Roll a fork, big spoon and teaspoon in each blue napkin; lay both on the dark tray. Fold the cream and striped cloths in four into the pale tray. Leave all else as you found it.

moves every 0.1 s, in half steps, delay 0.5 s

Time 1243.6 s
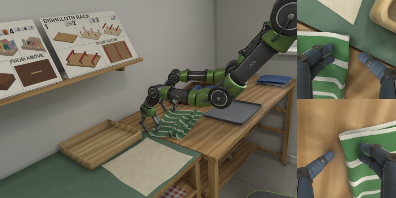C521 R512653601503600498587496450044t500469646i512530647m488530646e607589564 L482653536504600498408504540043t500531646i512470646m488471646e566590479

Rt500506500i500495500m500494500 Lt500496500i500505500m500504500
Rt500506500i500495500m500494500 Lt500496500i500505500m500504500
Rt500506500i500495500m500494500 Lt500496500m500504500
Rt500506500i500495500m500494500 Lt500496500i500505500m500504500
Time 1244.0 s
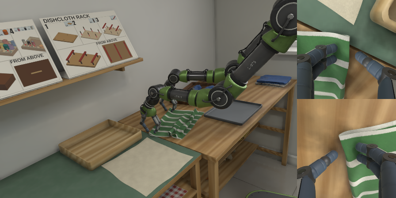C521 R512653601503600498587496450031t500476646i512524647m488525647e607589564 L482653536504600498408504540031t500524645i512476646m488476646e566590479

Rt500506500i500495500m500494500 Lt500496500i500505500m500504500
Rt500506500i500495500m500494500 Lt500496500i500505500m500504500
Rt500506500i500494500m500494500 Lt500496500i500505500m500504500
R502500499t500506500i500494500m500494500 Lt500496500i500505500m500504500
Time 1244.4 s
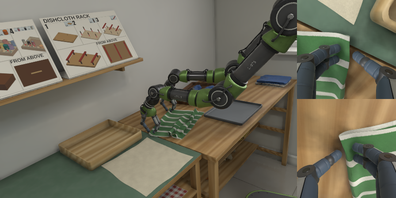C521 R512653601503600498587496450017t500484646i512518647m488518647e607589564 L482653536504600498408504540021t500519645i512482646m488480646e566590479

Rt500506500i500494500m500493500 L502500499t500496500i500505500m500504500
R502502499t500506499i500494499m500493499 L502502499t500496500i500505500m500504500
R502502499i500493499m500492499 L502504499t500496500i500505500m500504500
R503504498t500502499i500493499m500492499 L502504499t500495500i500505500m500504500
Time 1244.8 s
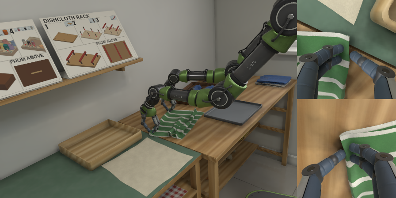C521 R512653601503600498587496450004t500491646i512512647m488512647e607589564 L482653536504600498408504540011t500514645i512487646m488485646e566590479

Ri500495499m500496499 L502504499t500495500i500506500m500504501
Rt500511496i500493497m500492496 Lt500496499i500502499m500504500
R502502499t500517492i500489494m500487493 Lt500498499m500505500
Rt500521489i500485492m500484492 Lm500506500
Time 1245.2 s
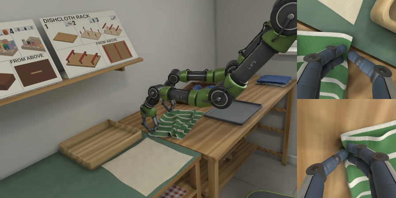C521 R512653601503600498587496450000t500494647i512508648m488508648e607589564 L482653536504600498408504540003t500510645i512492647m488489646e566590479

R502502499 Lm500504499
Lt500490496i500506498m500505498
Lt500484492i500511495m500509495
L503502496t500480490i500514494m500513494
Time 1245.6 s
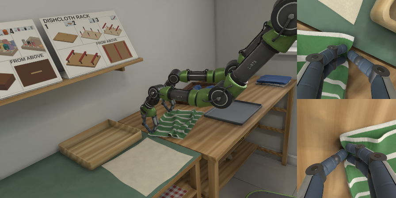C521 R512653601503600498587497450000t500493647i512507648m488507648e607589564 L482653536504600498408504540000t500510647i512493648m488493647e566589479

hold
Lt500484492m500512494
R502504499 L503504496
L505504497
R503502501
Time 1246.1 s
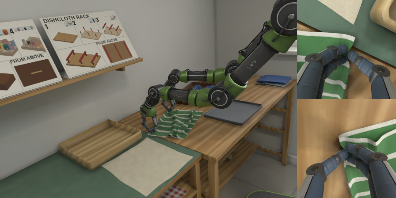C521 R512653601503600498587496450000t500495646i512507647m488506648e607589564 L482653536504600498408504540000t500509646i512494647m488494647e566589479

L505502497
L505504497
hold
L505502497
L507502496
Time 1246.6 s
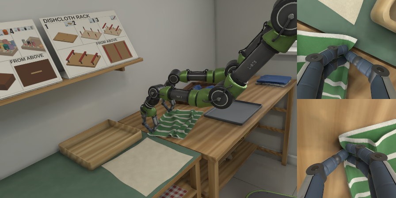C521 R512653601503600498587496450000t500495646i512507647m488506648e607589564 L482653536504600498408504540000t500506645i512495646m488495646e566590479

hold
L507504496
hold
L507504496
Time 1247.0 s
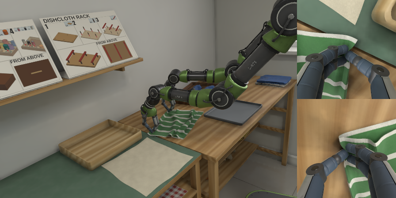C521 R512653601503600498587496450000t500495646i512507647m488506648e607589564 L483653536504600498408504540000t500506645i512495646m488495646e566590479

hold
hold
hold
hold
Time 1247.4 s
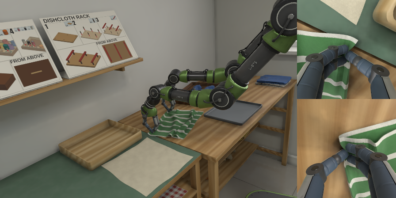C521 R512653601503600498587496450000t500495646i512507647m488506648e607589564 L483653535503600498408504540000t500506645i512495646m488495646e567591478

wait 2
R502496499 L505500497500500500500
R503490501 L505494497501500502500
R504482500501500502500 L505486497
R504474500503500505500 L505476497502500503500
R506468499504500507500 L505468497503500505500
R506464499505500509500 L505466497505500509500
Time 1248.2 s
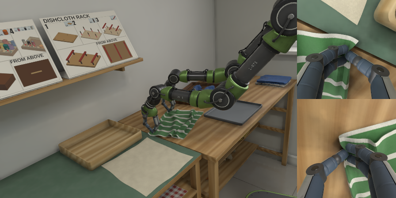C521 R512653601503600498587496450000t500495646i512507647m488506648e607589564 L483653535503600498408504540000t500506645i512495646m488495646e567591478

R506462499506500510500 L505466497506500510500
R508464498507500512500 L505466497507500512500
R509466495508500514500 L503464498508500514500
R510464494510500513500 L503464498507500517500
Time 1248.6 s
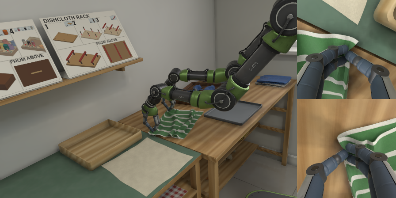C521 R512650601502600499587498450000t500495646i512507647m488506648e608590563 L484651535502600499408503540000t500506645i512495646m488495646e568592477

R512466493510500513500 L503466498507500517500
R512468493510500513500 L505468497506500515500
R510474494507502512500 L505472497504500511500
R509478495505502509500 L503478498505500509500
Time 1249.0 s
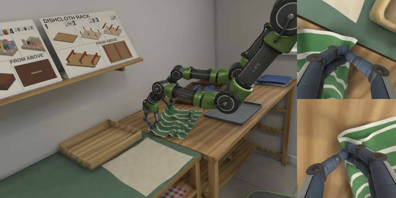C521 R513645601496600502587505450000t500495646i512507647m488506648e611593562 L484645535496600502408496540000t500506645i512495646m488495646e572594475

hold
hold
hold
L501498497
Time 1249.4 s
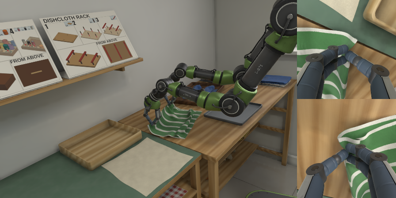C521 R514640600488599507586514451000t500495646i512507647m488506648e616596559 L484640535488599506409486540000t500506645i512495646m488495646e576597473

hold
R504498500
hold
hold
hold
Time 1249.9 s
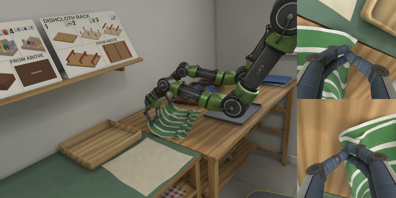C521 R515638600486599508585517450000t500495646i512507647m488506648e619598558 L484638535485599507410483539000t500506645i512495646m488495646e577598472

R502490499502500503500 L502490499499500503500
R502482499503500505500 L502482499501500506500
R502470499505500509500 L501468502503500510500
R502460499506500510500 L501458502504500511500
R502452499507500512500 L499450503505500513500
R500446500508500514500 L498446501506500515500
R500444500508500514500 L497444502506500515500
R498444501509500516500 L496442505506502515500
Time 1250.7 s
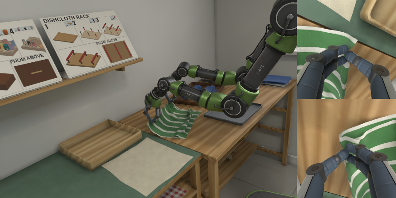C521 R515637600485598509585518450000t500495646i512507647m488506648e620598558 L484637535484598507410482540000t500506645i512495646m488494646e577598472

R498442501511500515500 L496442505506502515500
R498444501511500515500 L496442505507500517500
R497444502510500513500 L496442505507500517500
R497444502508500514500 L494444506507500517500
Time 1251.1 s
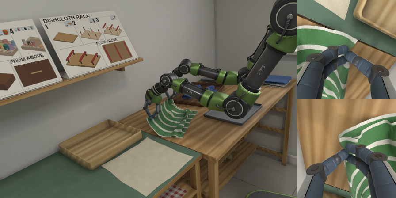C521 R515630600478597512584525451000t500495646i512507647m488506648e622599557 L484630535477597510411475539000t500506645i512495647m488494646e579599471

R495444503508500514500 L492444507508500514500
R495444503509500516500 L492444507508500514500
R491444505509500516500 L490444506508500514500
R491444505509500516500 L490444506507500517500
